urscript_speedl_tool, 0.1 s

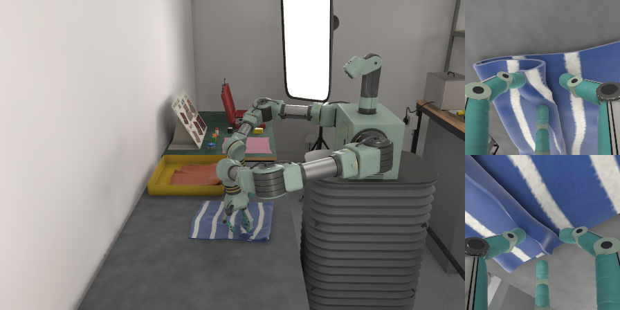R 42 802 1528, 18 98 -1, -21 4 98, 50, tips 0 -33 147, 29 16 146, -29 17 146. L 22 804 1306, 18 98 -1, -96 18 -22, 50, tips 0 33 146, 29 -16 146, -29 -17 147. Base. Camera 1542, -1 37 93, 100 2 0

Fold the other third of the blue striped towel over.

speedl(in_tool([0.041, 0.022, 0.004, -0.03, 0.24, 0.00]), a=5) # right
rq_move(165) # right
set_thumb([0.000, 0.000, 0.000]) # right
set_index([0.000, 0.000, 0.000]) # right
set_middle([0.000, 0.000, 0.000]) # right
speedl(in_tool([-0.014, 0.049, -0.004, -0.24, -0.04, -0.01]), a=5) # left
rq_move(165) # left
set_thumb([0.000, 0.000, 0.000]) # left
set_index([0.000, 0.000, 0.000]) # left
set_middle([0.000, 0.000, 0.000]) # left
set_base([0.000, 0.000, 0.00])
